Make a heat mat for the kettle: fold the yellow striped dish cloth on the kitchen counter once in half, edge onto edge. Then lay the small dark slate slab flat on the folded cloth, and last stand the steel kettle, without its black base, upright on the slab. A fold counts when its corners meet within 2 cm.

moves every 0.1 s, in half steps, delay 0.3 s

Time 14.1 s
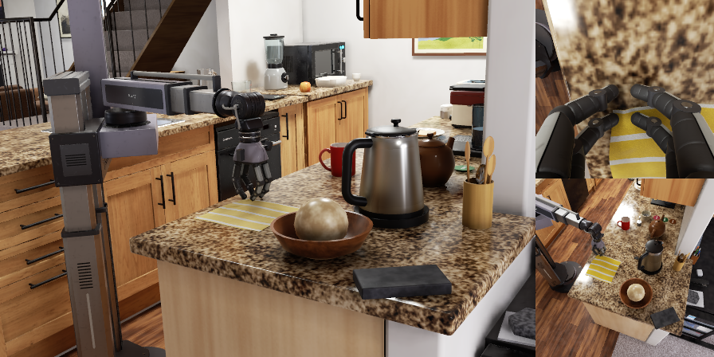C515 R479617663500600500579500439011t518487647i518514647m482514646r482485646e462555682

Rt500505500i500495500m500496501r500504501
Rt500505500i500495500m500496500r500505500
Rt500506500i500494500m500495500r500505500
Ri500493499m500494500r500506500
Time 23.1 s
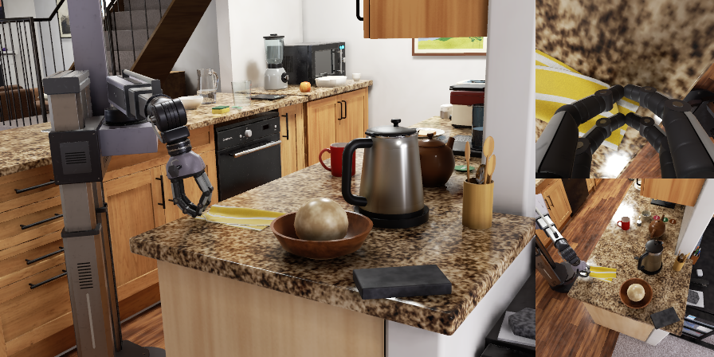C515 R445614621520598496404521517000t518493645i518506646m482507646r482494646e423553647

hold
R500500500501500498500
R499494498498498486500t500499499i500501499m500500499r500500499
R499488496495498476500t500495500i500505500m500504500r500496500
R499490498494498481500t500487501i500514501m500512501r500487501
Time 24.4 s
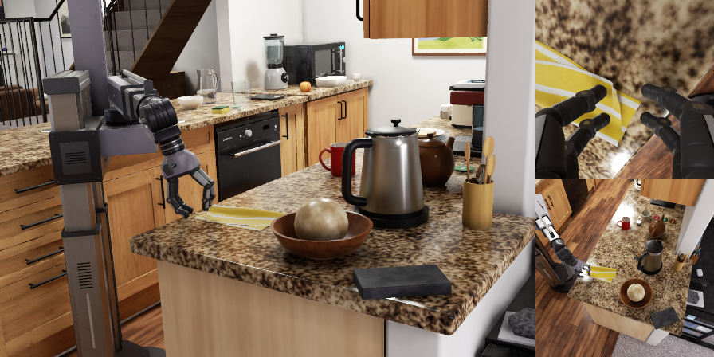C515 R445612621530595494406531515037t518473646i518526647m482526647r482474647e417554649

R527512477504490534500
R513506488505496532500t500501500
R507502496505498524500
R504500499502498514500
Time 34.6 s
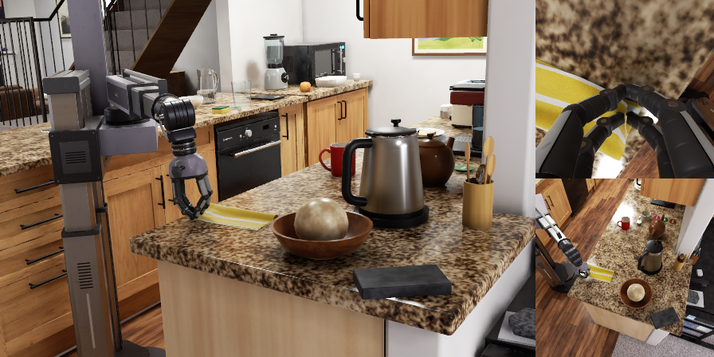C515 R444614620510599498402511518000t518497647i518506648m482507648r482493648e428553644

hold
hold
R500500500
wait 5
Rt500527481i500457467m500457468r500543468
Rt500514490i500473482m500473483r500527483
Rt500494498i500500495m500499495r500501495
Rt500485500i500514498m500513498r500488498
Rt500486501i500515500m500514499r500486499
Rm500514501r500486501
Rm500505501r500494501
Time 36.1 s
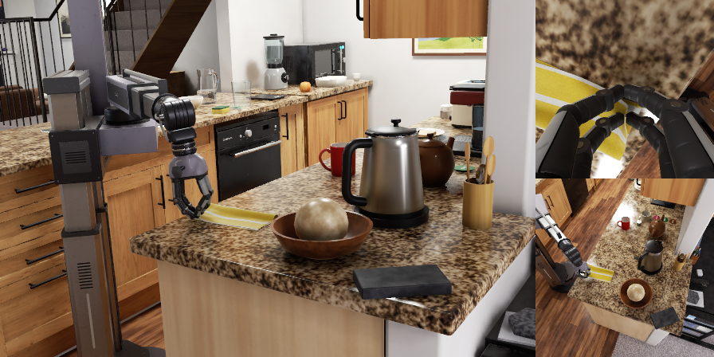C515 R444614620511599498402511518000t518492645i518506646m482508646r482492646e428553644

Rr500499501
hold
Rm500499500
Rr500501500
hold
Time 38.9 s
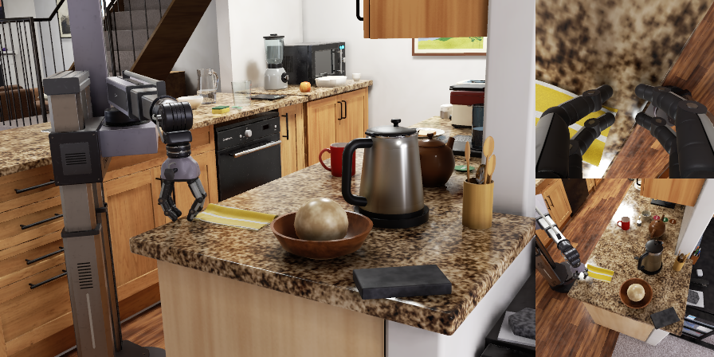C515 R436616620500600500402500518024t518480647i518519647m482520647r482480647e427554643

R500488500e500488500
R500472500e500472500
R500462500e500462500
R500464500e500464500
R500480500e500478500
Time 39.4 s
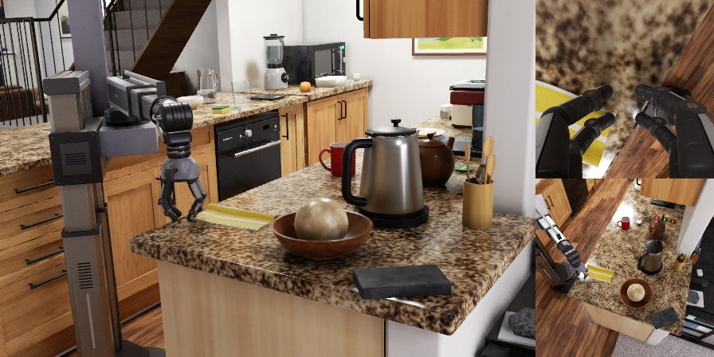C515 R436615620500600500402500518024t518480647i518519647m482520647r482480647e427554643

hold
hold
hold
hold
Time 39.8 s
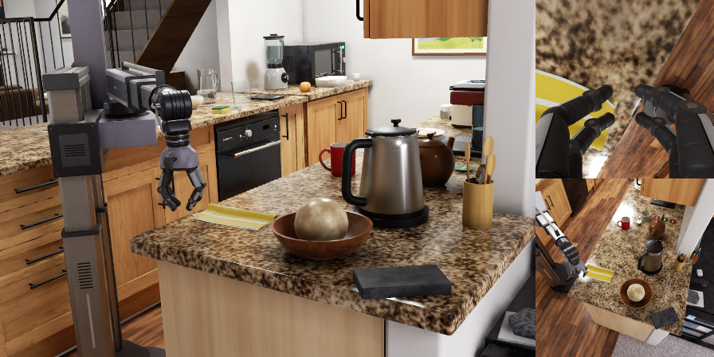C515 R436609620500600500402500518024t518480647i518519647m482520647r482480647e427547643

R511500480493500498500t500497500i500504500m500503500r500496500
R522498456486498496500t500491500i500510500m500509500r500491500
R535496431481494491500t500486500i500515500m500514500r500486500
R545494413476494489500t500483500i500517500m500517500r500483500
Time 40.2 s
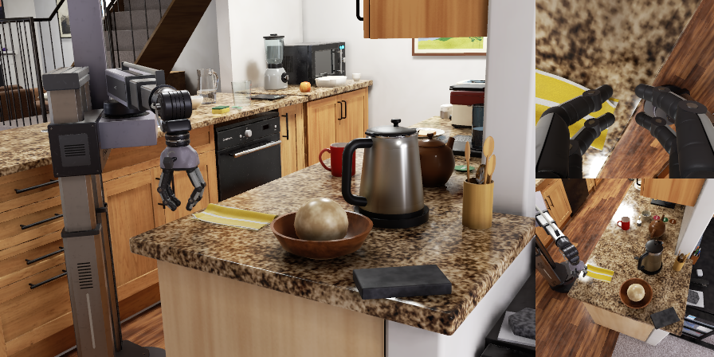C515 R437609620501600500402501518024t518480647i518520647m482520647r482480647e427547643

R551490405471494488500t500483500i500518500m500518500r500482500
R551486405470494490500t500486500i500515500m500515500r500485500
R551484407472494490500
R553480405472494490500
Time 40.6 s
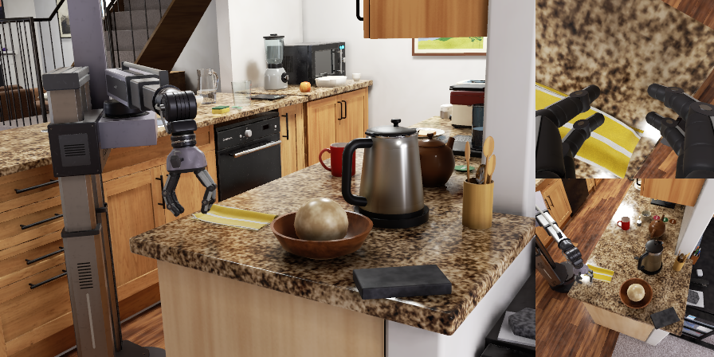C515 R445608604507598484401509514057t518463647i518536647m482536647r482464647e430547638

R551478407470494490500
R552474409470494492500
R554474410473494494500
R558472407473492494500
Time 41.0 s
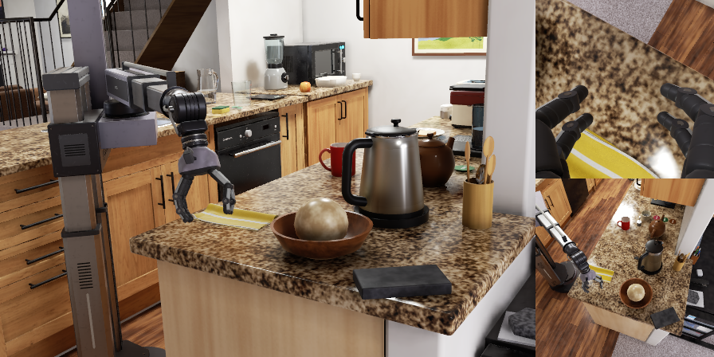C515 R456604583515592465402519506080t518452647i518548647m482547647r482453647e436547629

R557472412474492495500
R560470415474494497500
R565472418477494499500
R570474420479492500500
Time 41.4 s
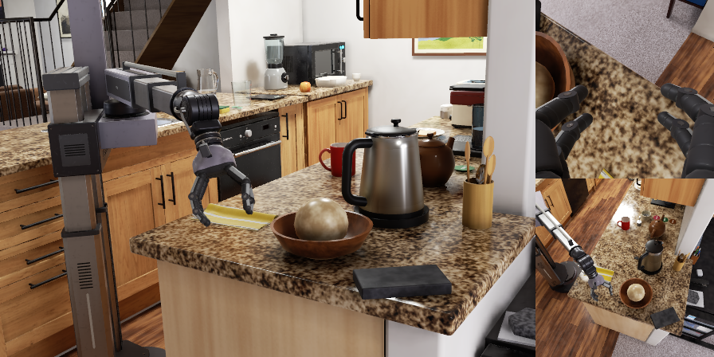C515 R468598563522583449403523497080t518452647i518548647m482548647r482452647e444547619

R577476422480492504500
R581480428483492505500
R588482432485490507500
R590486437485490507500
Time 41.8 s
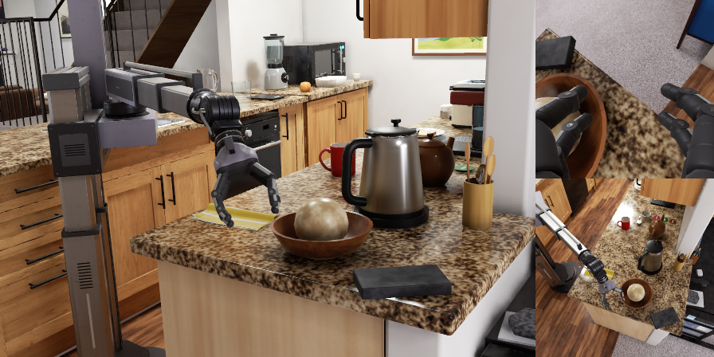C515 R483592545525574437403522488080t518452647i518548647m482548647r482452647e455547608

R591486443488492508500
R598486445488490508500
R597488448490490507500
R596488452489490505500
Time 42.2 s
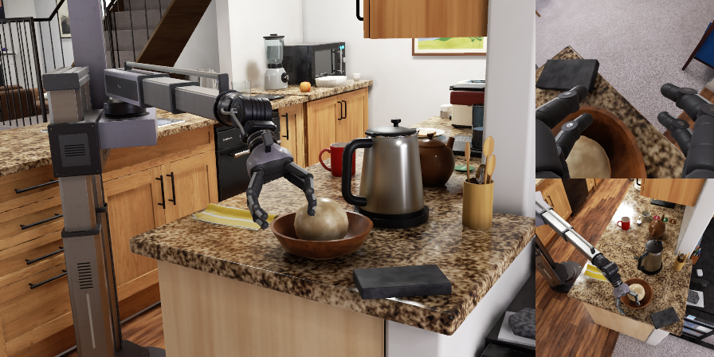C515 R501589531526568431403516479080t518452647i518548647m482548647r482452647e471547597

R600486451487490506500
R597488454488490508500
R588490459490490507500
R575490465491492505500
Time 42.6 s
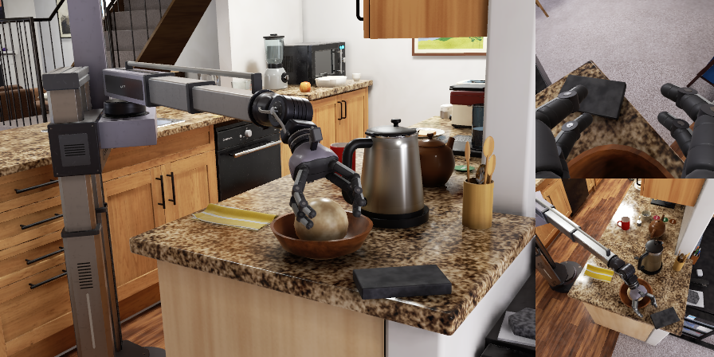C515 R522586520527564428405509472080t518452647i518548647m482548647r482452647e490547587

R555492473493494504500
R540496482495494504500
R520498490
hold
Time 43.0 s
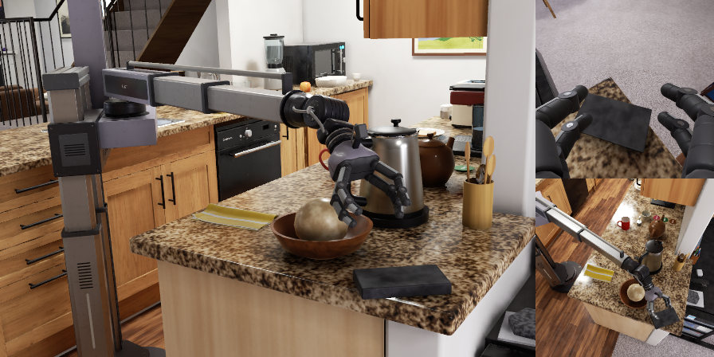C515 R540584512529560425406502465080t518452647i518548647m482548647r482452647e507547579

hold
hold
hold
R500500500
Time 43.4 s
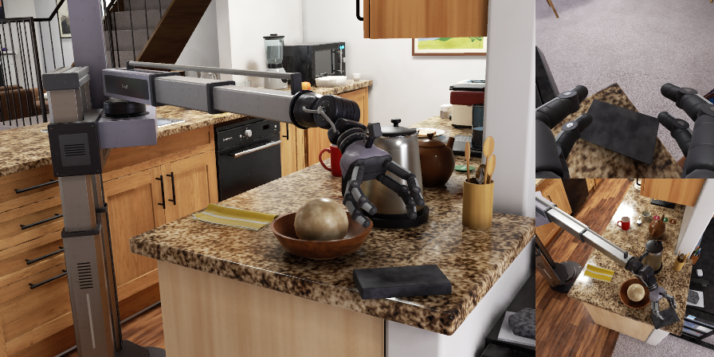C515 R544584510529559425407500463080t518452647i518548647m482548647r482452647e512547576

R500504500
R500516500e500518500
R500532500e500532500
R500548500e501540498
R500558500e503546495
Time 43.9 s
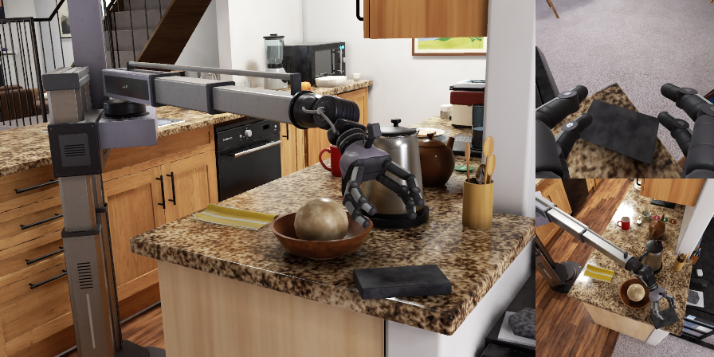C515 R544584510530559425407500463080t518452647i518548647m482548647r482452647e512547577

R500558500e503546495
R500554500e501546498
R500552500e501546498
R500548500e500544500
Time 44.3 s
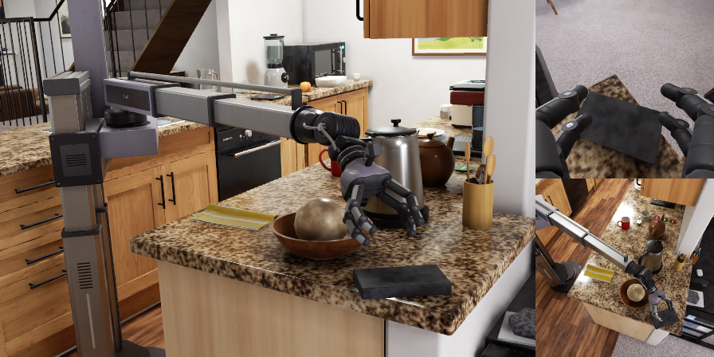C515 R544594510529560426407500463080t518452647i518548647m482548647r482452647e512555576

R500534500e499542504
R500518500e499524504
hold
hold
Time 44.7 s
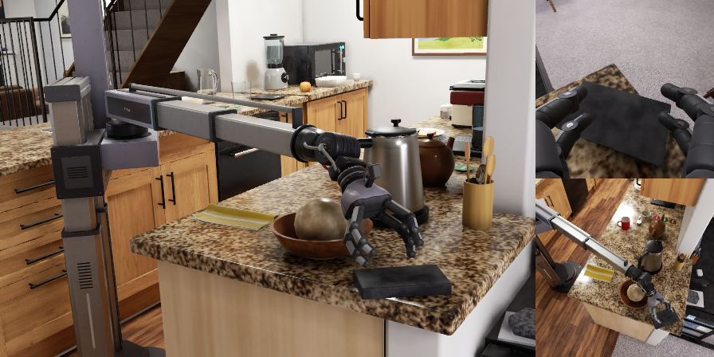C515 R544604510529560426407500463080t518452647i518548647m482548647r482452647e512565576

hold
hold
hold
R500510500e500510500
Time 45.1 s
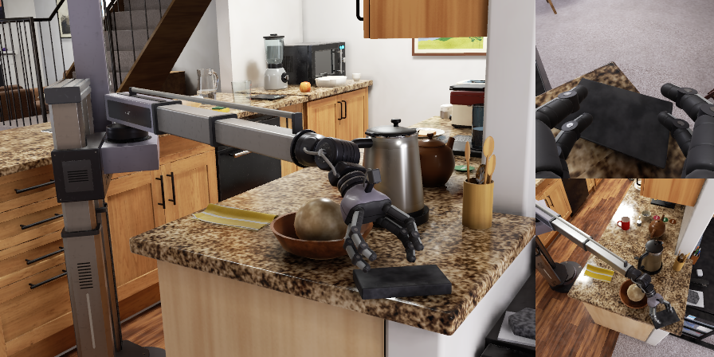C515 R544605510530559425407500463080t518452647i518548647m482548647r482452647e512568577

R500522500e500522500
R500530500e500530500
R500524500e500524500
hold
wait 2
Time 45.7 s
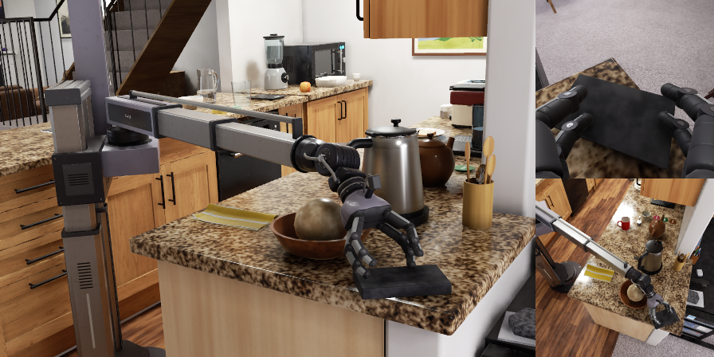C515 R544608510530559425407500463080t518452647i518548647m482548647r482452647e512572577

hold
R505512503
R511512507502496501500
R519512515502492501500
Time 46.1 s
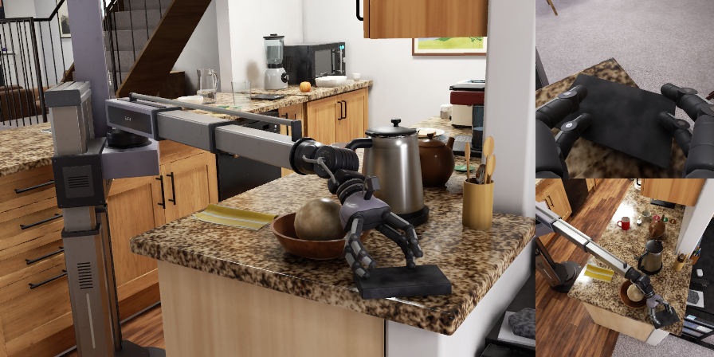C515 R544608510530558424407500463080t518452647i518548647m482548646r482452647e512573577

R525512520502490501500
R528512525502490501500m500494501r500496500
R531512526503488503500m500492501r500492500
R531512526502486501500m500490501r500488501
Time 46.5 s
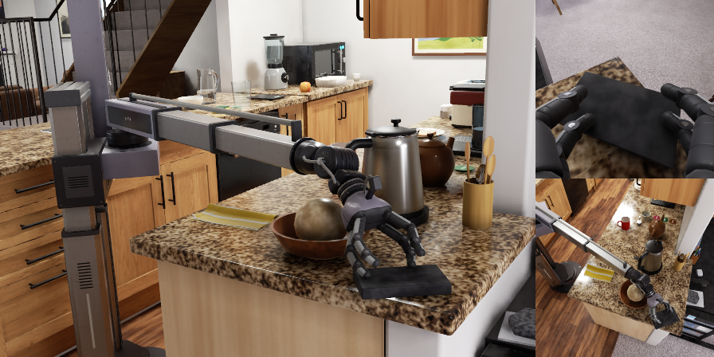C515 R546608512533558425408500460080t518452647i518548647m482554646r482457646e512573577

R531512526502486501500m500490501r500485501
R528512525502488501500m500488501r500483501
R523508520504492499500m500483501r500497500
R517506514505494496500m500478501r500503500
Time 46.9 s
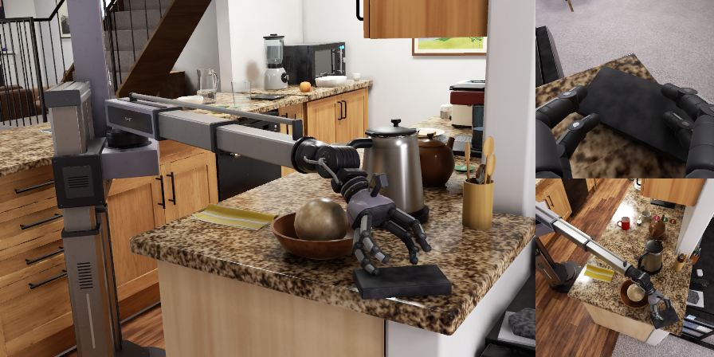C515 R550608516539558428412499452080t518452647i518548647m482555646r482458647e513573580

Rm500477501
R509506503m500476500r500503500
Rm500475500
Rm500475500
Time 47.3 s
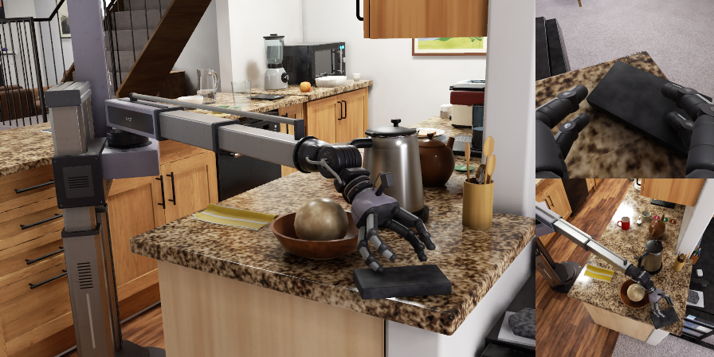C515 R553609519541558430415496447080t518452647i518548647m482558646r482450647e513573582

Rm500476500
R511496501m500476500e501490498
R511484501m500476500e501478498
R509474502e499472498
R501476502m500507501e498478499
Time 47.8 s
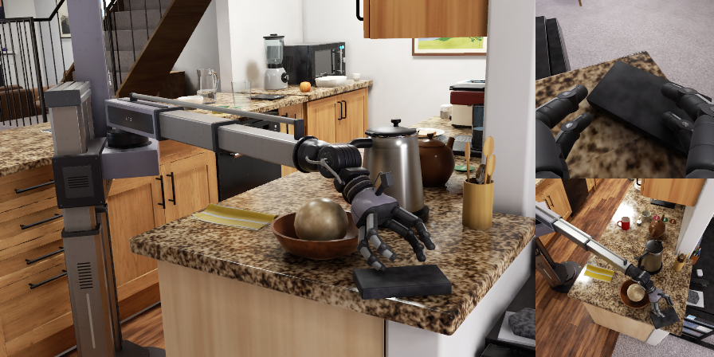C515 R553609519541559430415496447080t518452647i518548647m482552646r482452647e513573582

Rm500516501
Rm500516501
R500500500m500510500
hold
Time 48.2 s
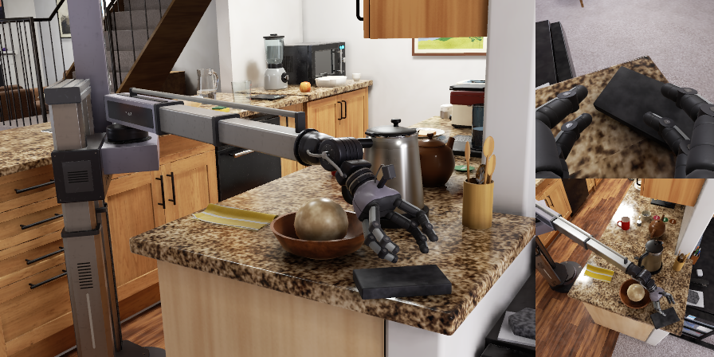C515 R554605520542559431415499447080t518452647i518548647m482531646r482452647e514569582

hold
R492496488503504491500t500495500i500505500m500506500r500495500
R483492478508508479500t500490500i500511500m500512500r500490500
R476488468510512472500t500485500i500515500m500516500r500485500
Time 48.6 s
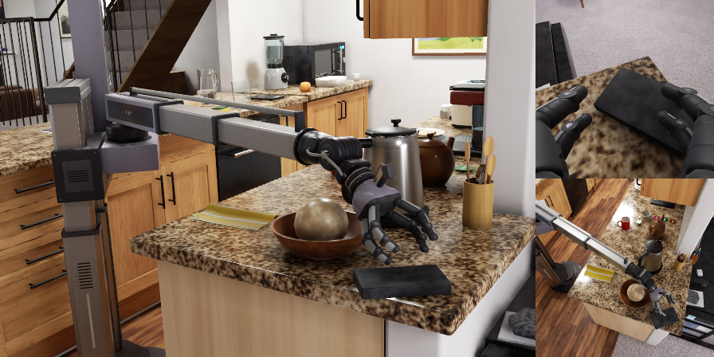C515 R554605520542559431415500447081t518451647i518548647m482547647r482452647e514569582

R473486464511512467500t500483499i500517499m500517499r500483499
R471484461512514465500t500487500i500516499m500516499r500484499
R472484463512514465500
R474482462513512467500t500494500i500505500r500495500
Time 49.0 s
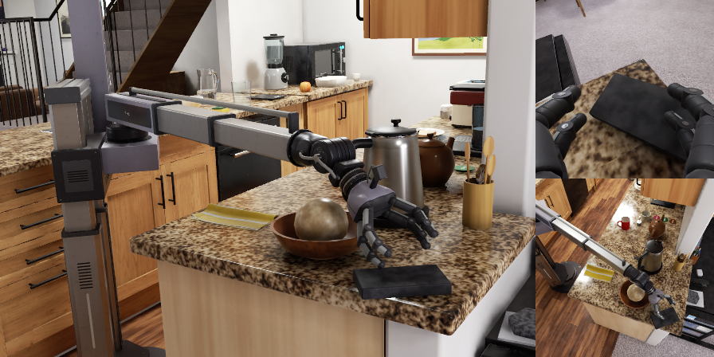C515 R551603516546557432413513452101t518441647i518558647m482558647r482442647e509569578

R472480463512512465500t500497499
R472478463512514465500
R472478463513514467500
R474478462513514467500
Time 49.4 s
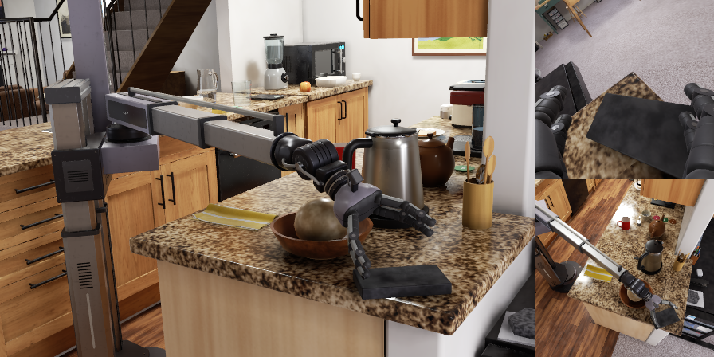C515 R546600508553551432416539463126t518427647i518574646m482574646r482426646e500569571

R474478464511514467500
R476480468510512472500
R482484476508508479500
R492490488504504486500
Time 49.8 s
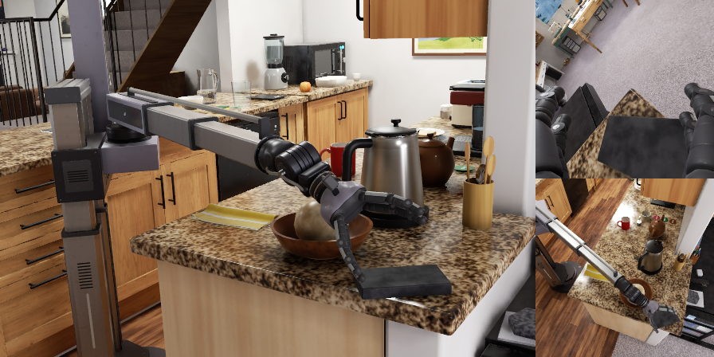C515 R540595500558543431425562476126t518426646i518574646m482574646r482426647e492569564

R497496497
hold
R500500500
R502502499
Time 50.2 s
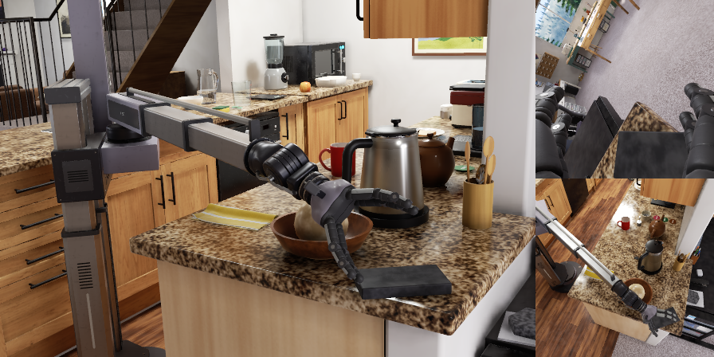C515 R537592494560538430435575485126t518426646i518574646m482574646r482426647e488569560

R500510500e502510499
R500526500e500526500
R500540500e500540500
R500544500e500542500
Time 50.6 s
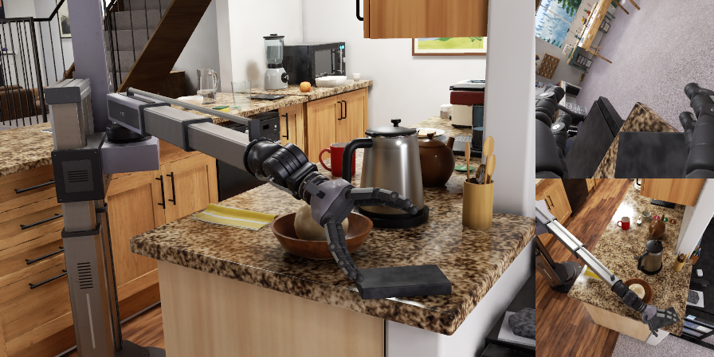C515 R536592494560538430436575485126t518426646i518574646m482574646r482426647e488569560

R500534500e500532500
hold
hold
hold
